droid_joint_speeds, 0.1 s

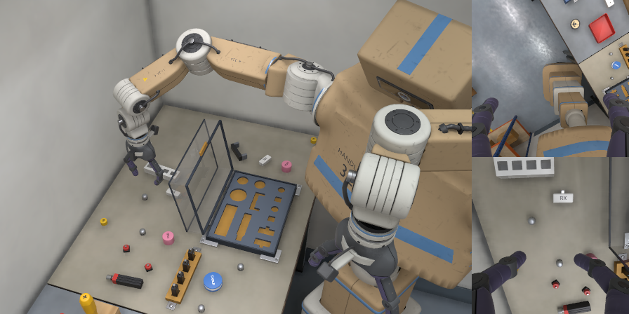R joints 98 75 -125 71 -65 10 -22, 297 -622 152, 0 0 -100, -34 94 0, 60, tips 0 -39 146, 0 38 147. L joints 160 -8 -146 71 -61 84 -117, 377 143 582, 2 0 -100, 0 -100 0, 126, tips 0 75 146, 0 -74 147. Torso joints 627. Base. Camera 766 337 1275, -46 -53 -71, -75 66 -1

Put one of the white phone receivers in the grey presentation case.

[-0.65, 0.36, -0.08, 0.31, 0.79, -0.11, -0.03, 0.53, 0.000, 0.000, 0.000, 0.000, 0.000, 0.000, 0.00, 0.00, 0.00, 0.00, 0.00, 0.00, 0.00, 0.00, 0.000, 0.000, 0.000, 0.000, 0.000, 0.000, 0.000, 0.000, 0.000, 0.00]
